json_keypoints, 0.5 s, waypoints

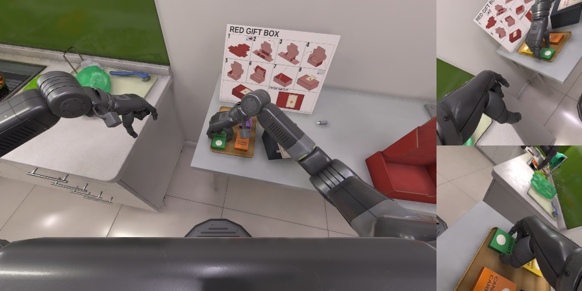R 448 -4 885, 0 0 -100, 18 98 0, 29, tips 15 16 124, 15 76 125, 6 44 72, -10 40 64, -21 40 57. L 410 235 1014, 0 0 -100, -82 57 0, 47, tips 15 -5 125, 15 -89 125, 6 -44 74, -10 -40 66, -22 -39 59. Base. Head 0 58. Camera 61 2 1455, 53 0 -85, 0 -100 0
{"right": {"points": [447.9, -4.3, 1005.0, 443.5, -28.2, 884.9, 452.3, 20.2, 885.0], "thumb": [15.5, 15.9, 124.0], "index": [15.3, 76.5, 125.0], "middle": [6.0, 43.7, 72.1], "ring": [-9.6, 40.3, 64.1], "little": [-21.0, 39.5, 57.3]}, "left": {"points": [409.9, 235.5, 1134.0, 382.7, 254.7, 1013.9, 437.5, 216.3, 1014.0], "thumb": [15.0, -4.6, 124.7], "index": [15.0, -89.4, 125.3], "middle": [6.2, -43.7, 74.1], "ring": [-9.9, -40.0, 66.1], "little": [-21.7, -39.1, 59.4]}, "base": [0.0, 0.0, 0.000], "head": [0.000, 1.013]}

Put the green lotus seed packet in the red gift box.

{"right": {"points": [448.3, -4.7, 1051.7, 445.3, -20.9, 931.7, 451.2, 12.1, 931.8], "thumb": [15.5, 31.1, 121.9], "index": [16.3, 61.6, 123.0], "middle": [6.0, 43.8, 66.5], "ring": [-9.6, 40.2, 58.7], "little": [-21.1, 40.7, 53.5]}, "left": {"points": [409.8, 235.6, 1134.0, 382.6, 254.6, 1014.0, 437.3, 216.4, 1014.1], "thumb": [15.1, -5.5, 124.7], "index": [15.0, -89.6, 125.2], "middle": [6.2, -43.8, 73.9], "ring": [-10.0, -40.0, 66.3], "little": [-20.7, -38.6, 59.5]}, "base": [0.0, -0.1, 0.000]}
